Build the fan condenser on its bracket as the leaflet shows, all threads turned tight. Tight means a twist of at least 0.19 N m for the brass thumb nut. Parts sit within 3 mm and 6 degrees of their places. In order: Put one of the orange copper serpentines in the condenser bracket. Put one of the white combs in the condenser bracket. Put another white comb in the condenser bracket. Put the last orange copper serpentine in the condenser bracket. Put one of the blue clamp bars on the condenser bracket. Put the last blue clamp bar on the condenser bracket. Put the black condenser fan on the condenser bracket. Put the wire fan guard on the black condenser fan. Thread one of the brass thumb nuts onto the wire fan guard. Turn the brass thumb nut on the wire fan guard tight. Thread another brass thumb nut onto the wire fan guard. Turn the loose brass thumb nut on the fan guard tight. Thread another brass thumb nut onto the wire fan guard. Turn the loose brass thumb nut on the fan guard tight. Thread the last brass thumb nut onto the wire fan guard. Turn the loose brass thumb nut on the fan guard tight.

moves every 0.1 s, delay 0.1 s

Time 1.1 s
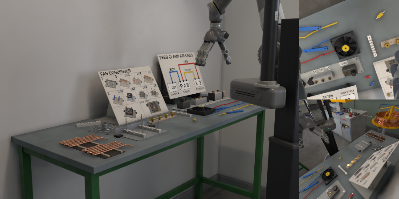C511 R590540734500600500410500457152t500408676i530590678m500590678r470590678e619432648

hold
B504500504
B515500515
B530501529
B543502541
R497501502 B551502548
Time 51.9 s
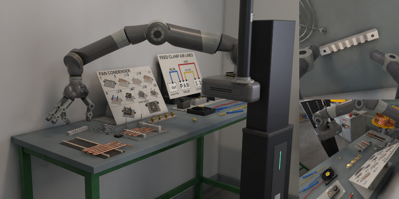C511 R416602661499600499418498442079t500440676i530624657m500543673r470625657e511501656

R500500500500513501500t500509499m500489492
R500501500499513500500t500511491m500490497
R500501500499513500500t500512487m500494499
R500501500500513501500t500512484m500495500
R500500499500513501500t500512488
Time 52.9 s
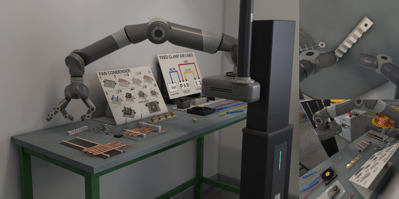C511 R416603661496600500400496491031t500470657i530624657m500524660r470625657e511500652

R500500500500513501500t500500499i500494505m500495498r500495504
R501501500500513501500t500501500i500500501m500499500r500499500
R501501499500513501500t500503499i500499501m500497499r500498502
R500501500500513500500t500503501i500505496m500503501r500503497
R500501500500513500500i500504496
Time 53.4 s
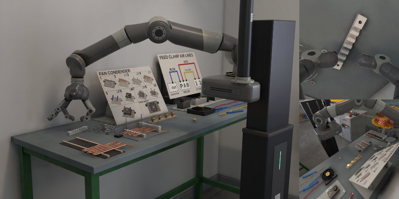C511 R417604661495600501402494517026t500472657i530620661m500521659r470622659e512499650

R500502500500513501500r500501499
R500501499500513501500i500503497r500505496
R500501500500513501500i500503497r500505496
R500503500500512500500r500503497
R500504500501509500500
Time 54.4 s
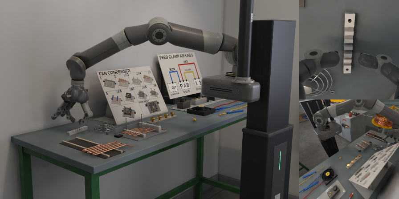C511 R416606661494600504415493551026t500474658i530619662m500524660r470622659e512501647

R500501500i500503497
R500507500i500503497
R500514501500500499500i500503497e497513499
R500516501i500503497e498513499
R500513500e498509500
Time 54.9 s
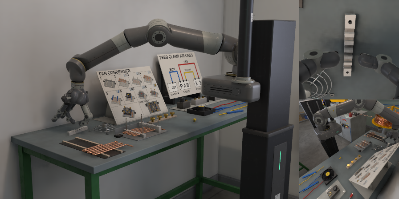C511 R416608661494600504415493551026t500474658i530617663m500524660r470622659e511504647

R501509500i500505496e499506499
R500507500i500506495
R500504500
Ri500505496
Ri500505496
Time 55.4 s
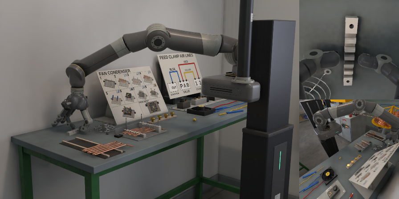C511 R416615661495600504414494551026t500474658i530618663m500524660r470622659e510507646

Ri500505496
Rt500504500i500504497m500496501r500502498
R500500500t500505500
Rt500505500m500495500
Rt500504500m500494500
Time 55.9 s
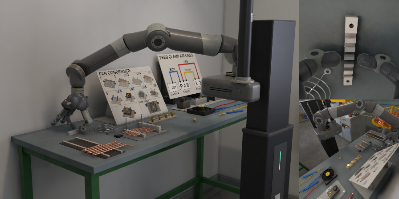C511 R416615661495600504414493551022t500476658i530624658m500521661r470622660e510507646

Rt500503500m500494500
Rt500503500m500495500
Rt500504500m500494500
Rm500494500
Rt500504500m500498500
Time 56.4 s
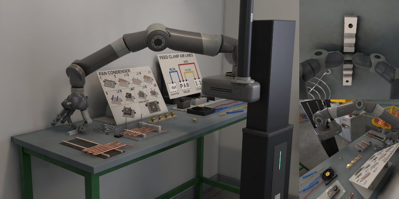C511 R416615661495600504414493551011t500480658i530624658m500515660r470621660e510507646

Rt500501498m500497498
Rt500503497i500498501m500495496r500501499
Rt500502497i500496503m500494496r500498501
Rt500504498i500495504m500492496r500497503
Rt500505498i500497503r500496503
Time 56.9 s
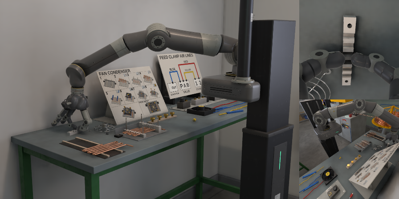C511 R416615661495600504414493551008t500481658i530621660m500513661r470621661e510507646

Ri500498501m500491496r500497502
Rt500506497i500498501m500490495r500496503
Ri500496503r500493505
Rt500507497i500492505m500489494r500492505
hold
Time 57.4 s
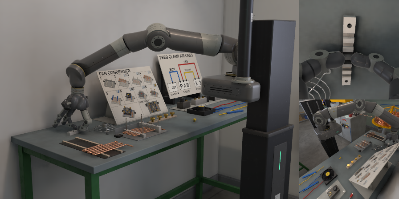C511 R416615661495600504414493551008t500481658i530613666m500513661r470613667e510507646

Ri500495503r500494503
R500499500i500494503r500493504
R500493500t500507496i500494503r500493504
R502486500500499500500i500494503r500493504
R514481497500492500500i500494503
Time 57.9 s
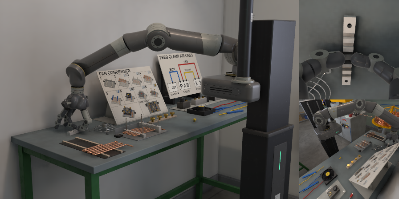C511 R416614661495600504414494551008t500481659i530604672m500513661r470603673e511506646

R528482492500484500500
R539483488500478500500i500495502
R545485487500475499500
R549485487500473499500
R552485486500470499500
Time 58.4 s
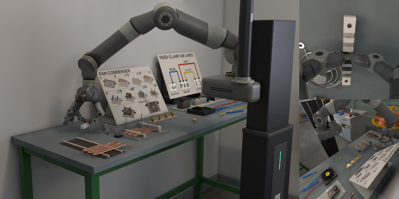C511 R432604656493600501403493522008t500481659i530595676m500513661r470598676e519482643

R554484485500469499500
R554484486500469498500
R554485486500470498500
R553485485500470498500
R550485486501471499500
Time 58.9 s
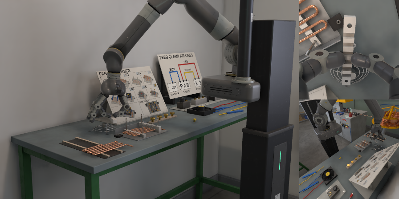C511 R462596648493600498407493463008t500481659i530595676m500513661r470597676e537457647

R544487488501474499500
R535490491500480498500
R525493494500486498500
R513496497500492499500
R504499499
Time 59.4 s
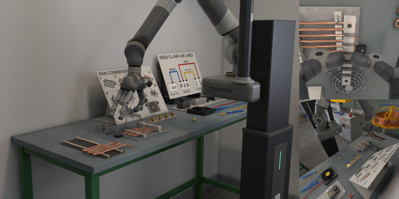C511 R484589641495600496432494427008t500481659i530595676m500513661r470597676e551445651

hold
hold
R499504506501500498500e495504497
R499509512e491506497
R499510511501500498500e491506500
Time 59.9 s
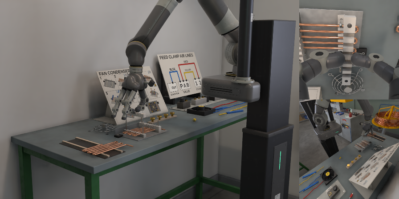C511 R485589641496600496434494425008t500481659i530595676m500513661r470597676e550445651

R500509507
R500507504501500500500
R500505501
R500504500
R500505500
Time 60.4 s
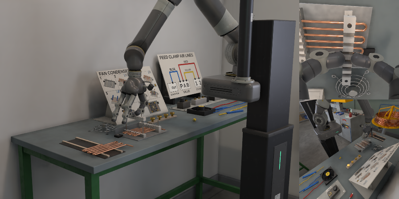C511 R485594645498600498434497425008t500481659i530595676m500513661r470597676e547448651

R500506500
R500508500
R500513500
R500517500
R500519500
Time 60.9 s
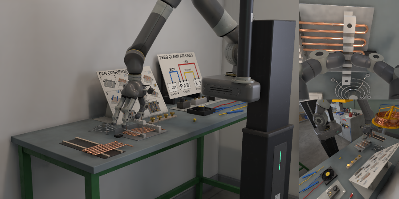C511 R485599645498600498434497425008t500481659i530595676m500513661r470597676e544450650

R500518500
R501514500
R501510500
R500507500
R500506500
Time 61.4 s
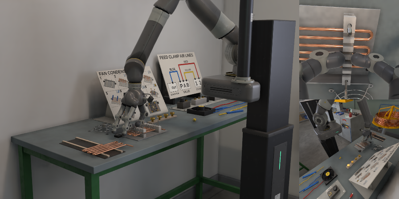C511 R485608645499600498434497425008t500481659i530595676m500513661r470597676e538455650

hold
hold
hold
Rt500505497m500491495
Rt500502499m500497499
Rt500499500m500501500
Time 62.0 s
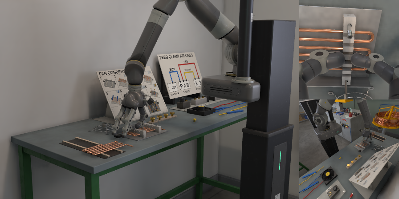C511 R485610645498600498434497425008t500481659i530595676m500513661r470597676e537456650

Rt500498500m500502500
Rt500496500m500504500
Rt500492500i500509496m500509500r500508496
Ri500517491m500510500r500516491
Rt500495499i500517491r500520487
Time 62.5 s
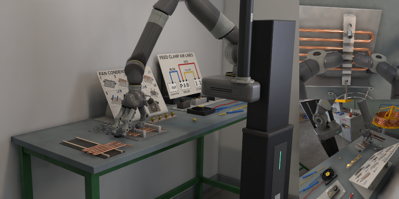C511 R485610645498600498434497425018t500477659i530599675m500518661r470601674e537456650

Rt500498499i500516489m500504499r500516488
Ri500514490r500510492
Ri500511491r500508493
Ri500508494r500508493
Rr500508493
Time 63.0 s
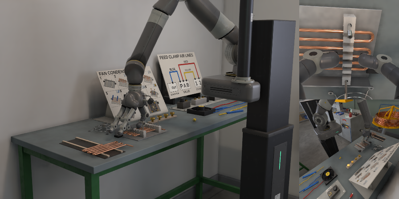C511 R485610645498600498434497425027t500473657i530622660m500524660r470618663e537456650

Ri500502498r500503497
Rr500505496
hold
R500499501
R500491501
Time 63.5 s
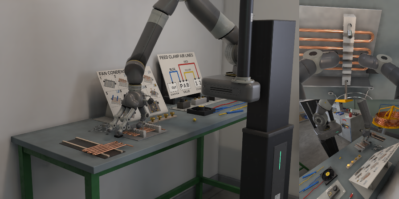C511 R485610645498600498434497425027t500473658i530624657m500524660r470624658e537456650

R500481500r500501499
R501471500
R500463500501500499500
R499460500
R500462499501500499500
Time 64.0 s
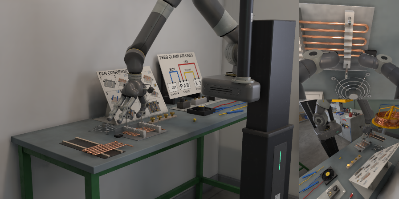C511 R485595645498600499434498425027t500473658i530624657m500524660r470625657e545449651

R500470500501500499500
R500479500501500498500
R500489500
R499497500
hold
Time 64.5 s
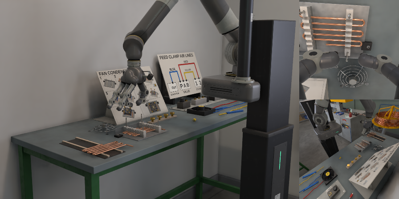C511 R485583645500600500434500425027t500473658i530624657m500524660r470625657e554443651

hold
Rt500500501m500501501
Rt500488508m500511507r500499501
Rt500459515i500498502m500542515r500497502
Rt500429507i500495503m500574508r500495503
Rt500422494i500497502m500573498r500496502
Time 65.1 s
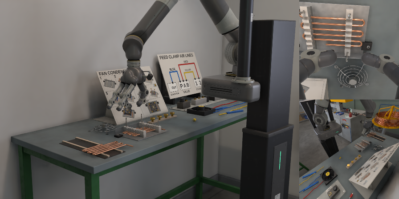C511 R485583645500600500434500425050t500463665i530624657m500537668r470624658e553443651

Rt500439484i500498501m500555486r500497501
Ri500498500m500528487
Ri500498500m500514492
Rm500506496
R500500498t500504504i500495502m500495502r500495502
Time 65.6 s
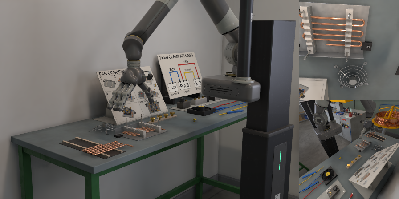C511 R485583645500600500434500425152t500384659i530619660m500615662r470618660e553443651

R495503489t500511510i500487509m500487508r500487508e496503491
R489506478500499501500t500512510i500487509m500488508r500488508
R482510466500498501500t500513510i500489508m500489508r500489508
R478513457500498500500t500513509i500488508m500487508r500488508
R475515452500498500500t500512508i500493505m500488508r500488508
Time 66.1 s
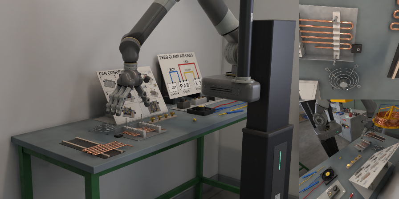C511 R480586636500600500435500424152t500392666i530605669m500606668r470606668e549446646

R474515449499497501500t500502502i500497502m500498501r500497502
R474515448499497501500t500502502i500497502m500500501r500498502
R474515449499498501500t500502501m500499500r500499501
R476514452499498501500t500507503i500495502m500496502r500495502e484529473
R479513458499498501500t500505502i500499500m500499500r500497501
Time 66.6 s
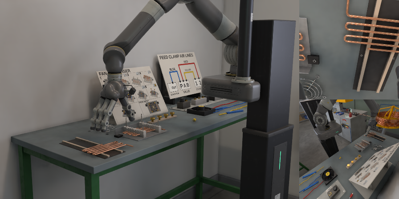C511 R465594608500600499438500421152t500400672i530597674m500598674r470598674e537461633

R485513471499498502500t500506503i500498501m500499501r500497501
R492513485t500508503i500497501m500498501r500497501
R497507495t500510504i500495502m500496502r500495502
R499501498r500496502
Rt500493498i500501500m500500501r500502500
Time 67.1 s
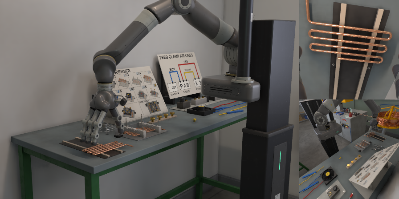C511 R458601594499600499440499420152t500410676i530593676m500594676r470592676e532472624

Rm500501500
R500501501
R501508502
R502516502t500499499
R501519501
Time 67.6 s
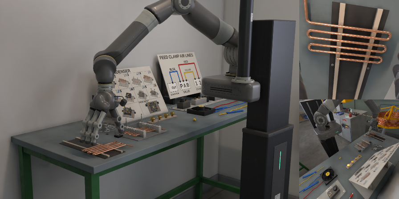C511 R458602594499600499440498420152t500404675i530594676m500594676r470594676e531472625

R500518501500501500500t500500499
R500516501
R500513501500500500500
R500510500
R500508500
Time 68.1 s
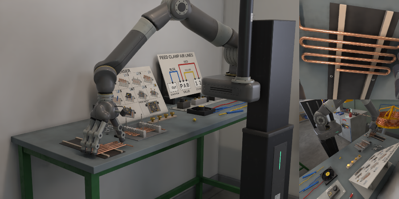C511 R458612595499600499440499420152t500404674i530594676m500594676r470594676e528478624

R500504500
hold
R501501501
hold
Rt500505503i500497502m500496502r500494502
Rt500512503i500489502m500488502r500486502
Rt500512502
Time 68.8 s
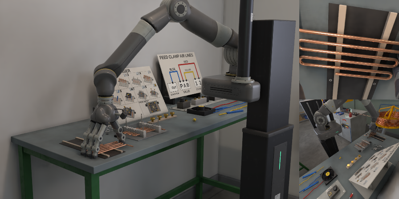C511 R458614595499600499440499420152t500404674i530594676m500594676r470593677e527479623

R500501500i500489501m500488501r500488501
Rt500503502i500499501m500499501r500500501
Rt500508505i500497502m500498502r500498502
Rt500513506i500495503m500496502r500496502
Rt500516506i500491503m500492503r500493502
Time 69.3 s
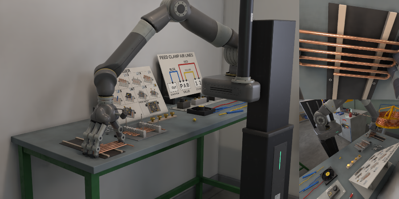C511 R458614595499600499440498420152t500407674i530587677m500586677r470584678e527479623

Rt500515505
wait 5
R500501500
R500496500
R501489501
R502478503
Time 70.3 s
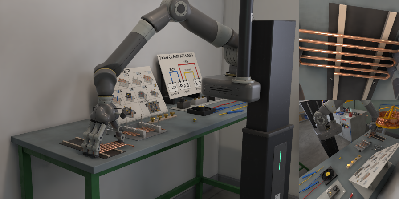C511 R458613595500600499440499420152t500409676i530587678m500586678r470584678e528479623

R505470509
R514469524
R523472539
R528475547
R530479549e523467524
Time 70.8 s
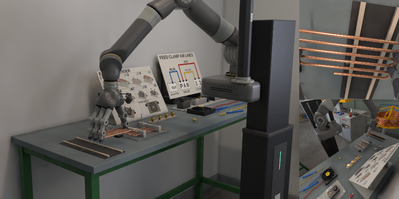C511 R464599605499600499440498420152t500409676i530587678m500586678r470584679e535464631

R531485550
R531489552
R531493553
R531497552
R529500548
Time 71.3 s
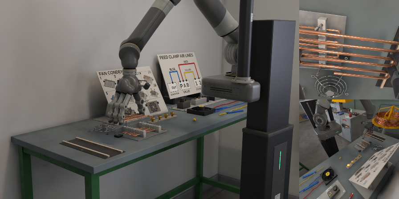C511 R482591633498600498440498420152t500409676i530587678m500586678r470584679e547448646

R526501543501500499500
R520501533
R513501522
R506501511
hold
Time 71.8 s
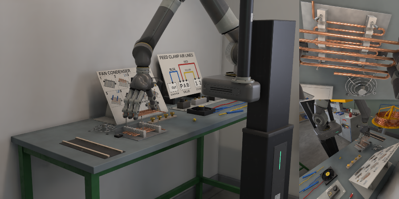C511 R494591653499600498440498420152t500409676i530587678m500586678r470584679e554442656

hold
hold
R500510500501500499500
R499520499502500499500
R499525499e481513492
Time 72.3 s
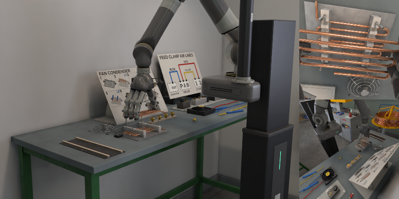C511 R495593655500600499440499420152t500409676i530587678m500586678r470584679e552443656

R500524500e482513494
R501520500500500500500
R501516500
R500511500
R500507500
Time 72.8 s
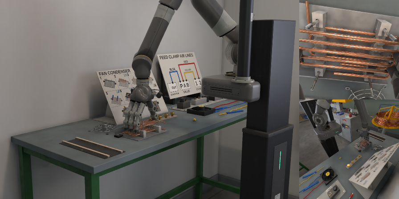C511 R495605654501600501440501420152t500409676i530587678m500586678r470584679e543450654

R500505500
R500505500t500513504i500491503m500492502
R500503500
R500501500
hold
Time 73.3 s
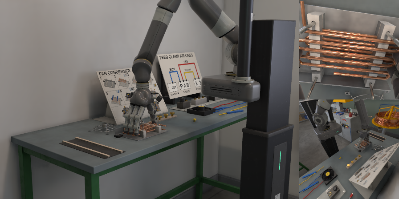C511 R494608654501600501440501420152t500409676i530587678m500586678r470583679e541452654

hold
Rt500510503i500493502m500494501r500495501
Rt500503502i500498501m500498501r500498501
Rt500499500i500501500m500501500r500501500
Rt500498500i500502500m500502500r500503500
Rt500498500i500503500m500503500r500504500
Rt500496499i500504500m500504500r500503501
Ri500504499m500506499r500507499
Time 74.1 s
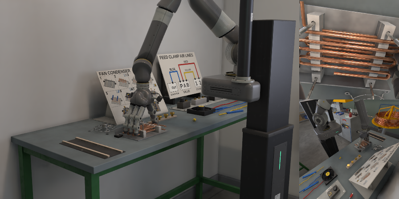C511 R495609654500600500440501420152t500406675i530590678m500588678r470586678e541452654

Rr500505498
Rt500501500m500502499
hold
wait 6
R500499500
R500492500
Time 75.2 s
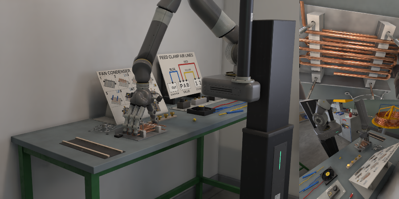C511 R494609654501600501440501420152t500405674i530594677m500593677r470593677e541452654

R501483500
R501474500
R500468501
R500466501
R501467500499500500500
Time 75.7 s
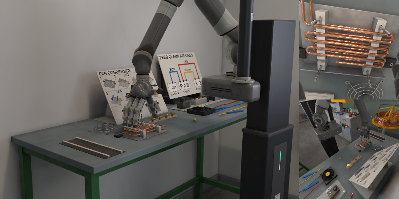C511 R494600654500600501440501420152t500405674i530594677m500593677r470593677e548446654

R501474500
R500482500
R499491500
hold
R500500500
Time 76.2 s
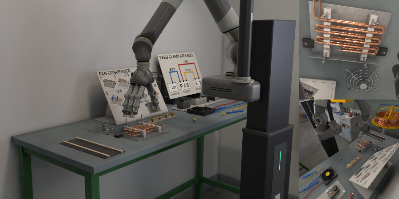C511 R495585654500600500440500420152t500405674i530594677m500593677r470593676e558440656

hold
Rr500501500
Ri500505498r500506498
Rt500501501i500515492m500499501r500514493
Rt500502501i500523486m500498501r500522488
Ri500521486m500497501r500519488
Rt500502501i500516489m500498501r500516489
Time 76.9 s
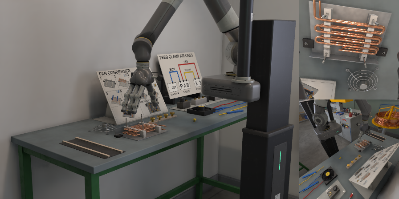C511 R495585654500600500440500420152t500405675i530606670m500593677r470606671e557440656

Ri500509493
Ri500506495
Ri500504497r500505496
R501498501t500505500m500495500r500504496
R505493506500502500500t500512500m500488500
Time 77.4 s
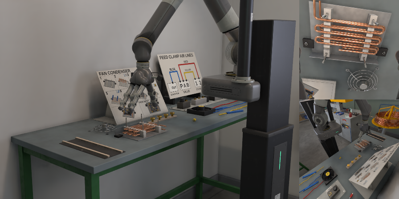C511 R495585654500600500440500420152t500407676i530624658m500591678r470621660e557440656

R510488513500505500500t500512500m500488500
R518491522500509501500t500511500m500489500
R524497529499512501500t500508500m500489500
R526500531499513500500t500507500m500489500
R525501531500513500500t500506500m500489500
